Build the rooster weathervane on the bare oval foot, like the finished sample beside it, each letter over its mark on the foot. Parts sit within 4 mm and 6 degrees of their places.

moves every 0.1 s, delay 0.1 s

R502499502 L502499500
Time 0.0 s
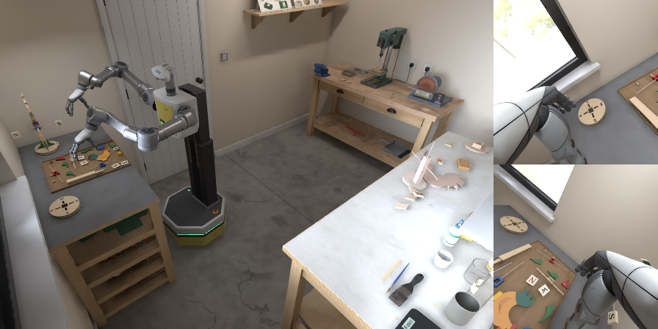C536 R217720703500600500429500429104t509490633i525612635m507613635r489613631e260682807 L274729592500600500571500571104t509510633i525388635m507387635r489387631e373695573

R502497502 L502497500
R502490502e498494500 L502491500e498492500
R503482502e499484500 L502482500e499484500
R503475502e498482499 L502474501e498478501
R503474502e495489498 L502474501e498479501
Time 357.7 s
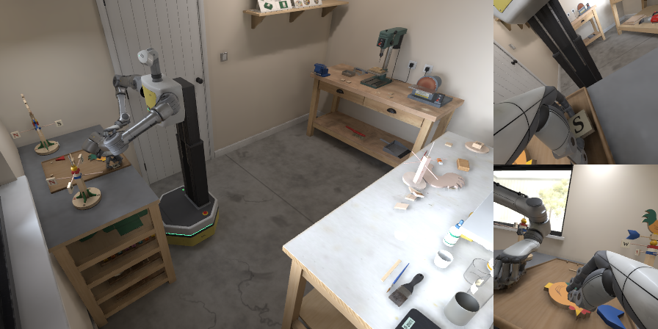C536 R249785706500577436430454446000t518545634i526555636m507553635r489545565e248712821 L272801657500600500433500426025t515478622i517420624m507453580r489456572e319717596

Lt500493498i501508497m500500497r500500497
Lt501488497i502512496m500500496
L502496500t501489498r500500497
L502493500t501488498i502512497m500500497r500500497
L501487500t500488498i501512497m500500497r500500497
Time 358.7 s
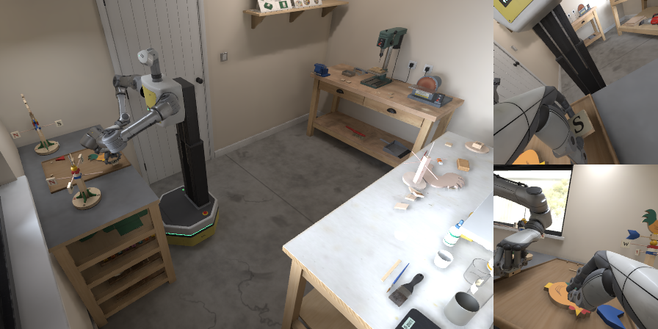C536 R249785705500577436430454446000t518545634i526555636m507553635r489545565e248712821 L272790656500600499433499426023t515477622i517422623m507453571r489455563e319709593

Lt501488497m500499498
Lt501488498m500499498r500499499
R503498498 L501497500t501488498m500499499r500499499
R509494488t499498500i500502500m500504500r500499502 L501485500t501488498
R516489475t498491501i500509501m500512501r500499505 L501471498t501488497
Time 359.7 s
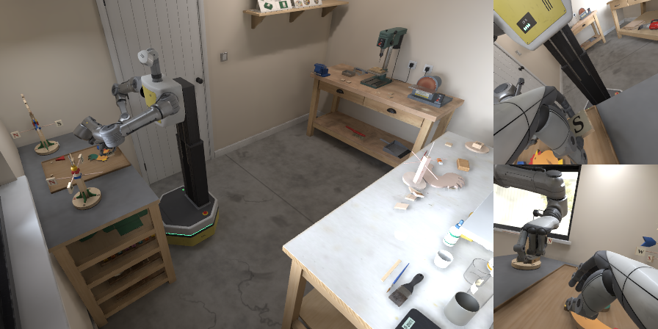C536 R262775683500577436430454446023t515531634i525570636m507570635r489543571e244734804 L271767647499600500433499426023t515476622i517422623m507452568r489454560e323695586

R532478452498499513500e499551438 L494464456499494498500t501488498
R532479453497499517500e504547435 L495470460498486497500t501488498
R532479454497499518500e508542432 L495474465497478495500t501488498
R532480455497500519500e512535430 L496478469497474494500t501488497
R531481455497500520500e514529430 L497480471498473494500t501488497
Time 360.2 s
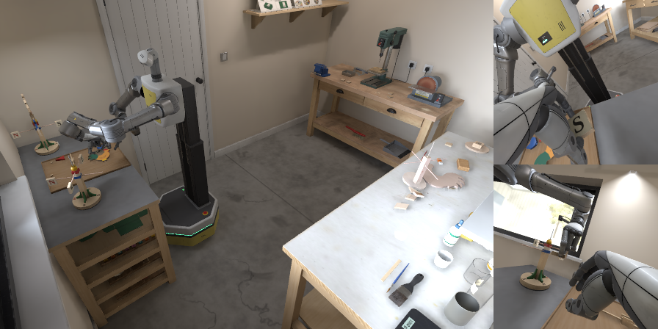C536 R277764658482571432444436447023t515531634i525570635m507571635r489543571e247758769 L267751626505600498452500412023t515476622i517422623m507452568r489454560e330685580

R531481455497500519500e517522430 L497481473499473493500t501488497
R530481456497501517500e518515433 L498482474500472493500t501489498
R526483462498501512500e517508443 L498482475501472492500t500489498
R521486470499501508500e514504457 L500483475502473491500t500489498
R511491484499500504500 L501484476503473491500t501488498
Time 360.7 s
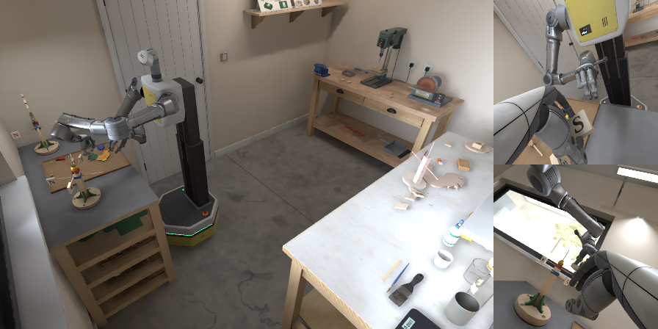C536 R291755635461560430465420451023t515531634i525570635m507571635r489543571e256766737 L266742612519598504501504400023t515476622i517422623m507452568r489454560e338679575

R504496496 L504485477503473490500t501488498
L511492485505474490500t500488497e522496490
R500500502 L519500495506474490500t500488497e528496488
R500500501500500500500 L523510505507475489500t500488497
R501499501 L523517511508476488500t500489498
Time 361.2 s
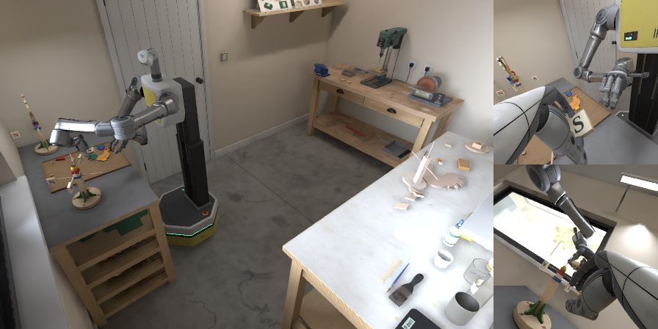C536 R292754633460559430467419451023t515531634i525570635m507571635r489543571e257766735 L273739605532591527552507415023t515476622i517422623m507452568r489454560e352677569

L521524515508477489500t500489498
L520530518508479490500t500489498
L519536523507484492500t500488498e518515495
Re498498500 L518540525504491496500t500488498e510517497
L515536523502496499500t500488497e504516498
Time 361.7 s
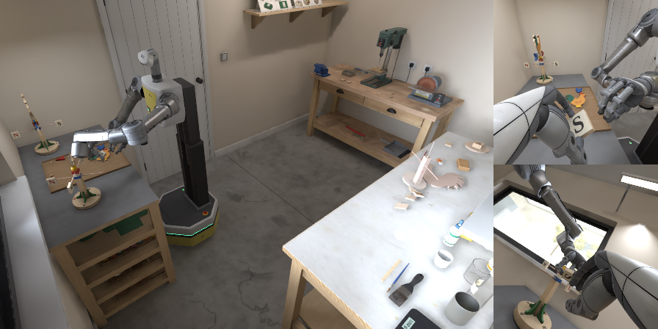C536 R293753633460559430467419451023t515531634i525570635m507571635r489543571e257767735 L283753614534581547577505436023t515476622i517422623m507452568r489454560e364683566

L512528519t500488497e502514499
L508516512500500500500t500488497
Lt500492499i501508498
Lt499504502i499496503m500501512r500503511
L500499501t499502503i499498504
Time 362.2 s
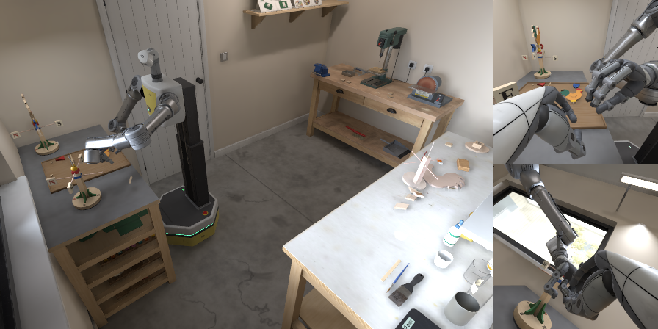C536 R292753633460559430467419451023t515531634i525570635m507571635r489543571e257766735 L287763620534580549578506438003t518464620i519436621m507453571r489455562e365687565

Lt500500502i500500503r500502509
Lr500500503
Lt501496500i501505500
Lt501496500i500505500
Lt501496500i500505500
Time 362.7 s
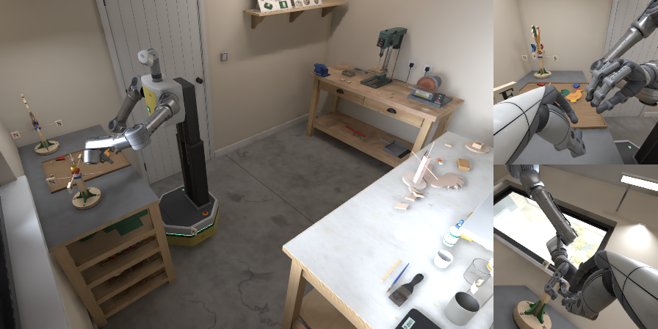C536 R292753633460559430467419451023t515531634i525570635m507571635r489543571e257766735 L287763620533580549578506438001t518462622i519437624m507453580r489457571e365687565

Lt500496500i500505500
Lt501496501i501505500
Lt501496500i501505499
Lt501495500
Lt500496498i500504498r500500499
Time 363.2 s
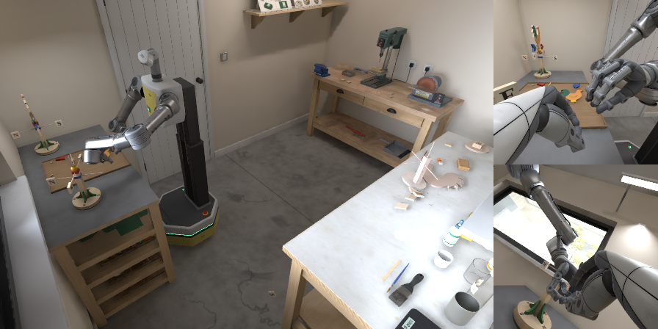C536 R292753633460559430467419451023t515531634i525570635m507571635r489543571e257766735 L287763620533581549578506438000t518457623i520443624m507453580r489457571e365687565

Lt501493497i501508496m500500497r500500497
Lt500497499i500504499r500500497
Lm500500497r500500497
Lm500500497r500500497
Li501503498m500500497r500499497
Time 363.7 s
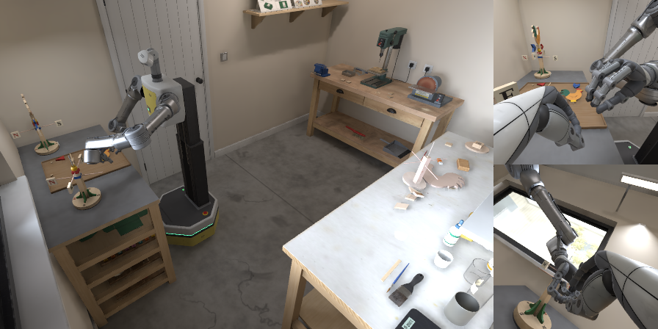C536 R292753633460559430467419451023t515531634i525570635m507571635r489543571e257766735 L287763620533581549578506438000t518456623i519444624m507453576r489457567e365687565

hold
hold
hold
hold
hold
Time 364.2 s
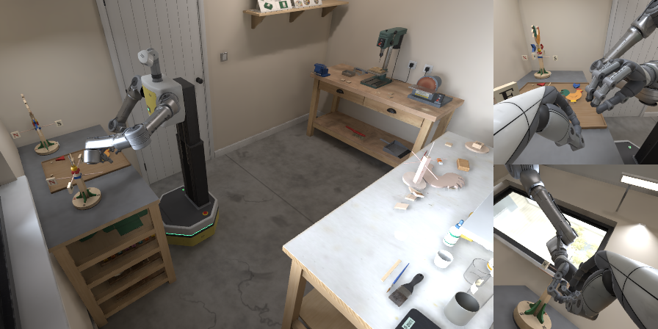C536 R292753633460559430467419451023t515531634i525570635m507571635r489543571e257766735 L287763620533581549578506438000t518456623i520444624m507453574r489456565e365687565

Lt500498499
B496500500
B485500500
Li500502499 B471500501
B457500501
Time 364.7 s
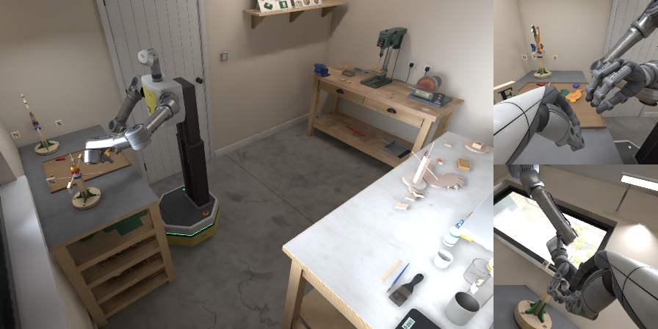C536 R294754634460559430466420451023t515531634i525570635m507571635r489543571e262766739 L289764622534580549578506438000t518457622i520444624m507453574r489456565e370686569

B447500501
B440500501
B437500501
B439500501
B445499501
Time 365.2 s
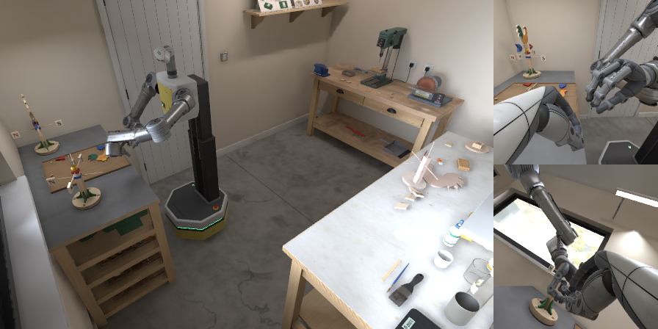C536 R322753655460559430467419451023t515531634i525570635m507571635r489543571e285766758 L317763643533581549578506438000t518457622i520444624m507453574r489456565e394687588

B455499501
B467500501
B481500501
B494501501
B502503505
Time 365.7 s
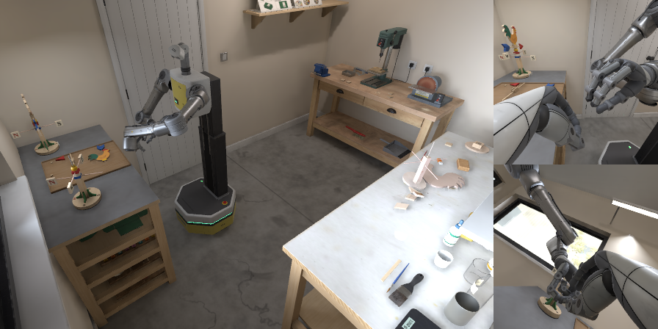C536 R334753665460559430467419451023t515531634i525570635m507571635r489543571e297766767 L329763652533581549578506438000t518457622i520444624m507453574r489456565e406687598

B507506512
B510509520
B514512527
Lt501499499i501501499 B517516533
B520519539
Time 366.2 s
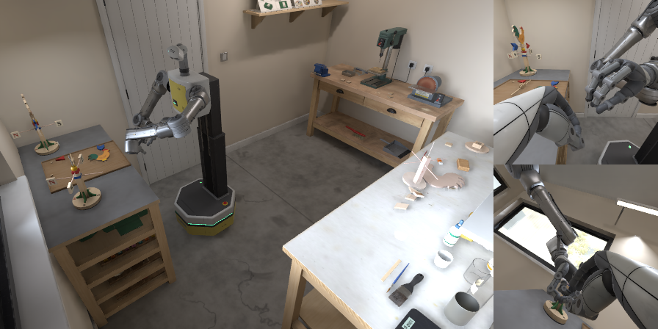C536 R339753651466559427471419449023t515531634i525570635m507571635r489543571e295766750 L335763639529581551583505444000t518457622i520444624m507453574r489456565e417687590

B523523546
Li500502499 B526525552
B529528558
Lt500498499 B531531563
B533534567
